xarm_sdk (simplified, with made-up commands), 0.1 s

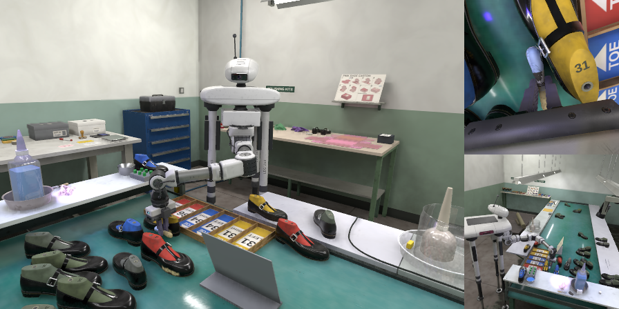R 678 -359 731, -4 5 -100, -66 75 7, 14. Base. Camera 1774 -180 1326, -97 8 -24, 8 100 2
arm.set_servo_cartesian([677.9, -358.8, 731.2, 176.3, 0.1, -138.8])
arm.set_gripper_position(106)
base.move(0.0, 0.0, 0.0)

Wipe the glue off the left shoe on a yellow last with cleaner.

arm.set_servo_cartesian([668.5, -351.3, 730.2, 175.1, 0.0, -139.8])
arm.set_gripper_position(3)
base.move(0.1, -0.1, 0.0)
